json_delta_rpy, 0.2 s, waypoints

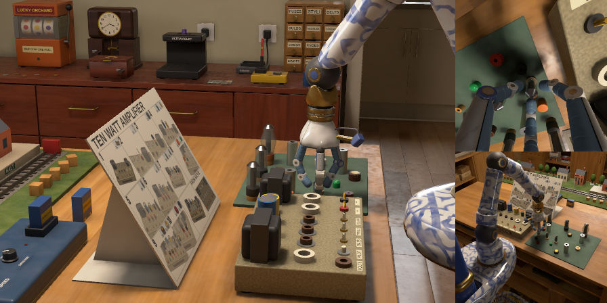R 416 -78 56, 0 0 -100, 80 60 0, 31, tips 0 -23 147, 20 12 146, -20 11 146. Base. Camera 341 1435 594, 17 -94 -30, -98 -18 0

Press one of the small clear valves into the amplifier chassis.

{"arm": {"position": {"x": -0.1, "y": 0.1, "z": -3.3}, "rotation": {"roll": 0.0, "pitch": -0.1, "yaw": 0.0}, "grip": 0.15, "thumb": {"thumb_x": 0.0, "thumb_y": 5.2, "thumb_z": 0.0}, "index": {"index_x": -4.0, "index_y": -2.0, "index_z": 0.0}, "middle": {"middle_x": 4.0, "middle_y": -2.0, "middle_z": 0.0}}, "base": {"forward": 0.2, "left": 0.0, "turn_left": 0.0}}
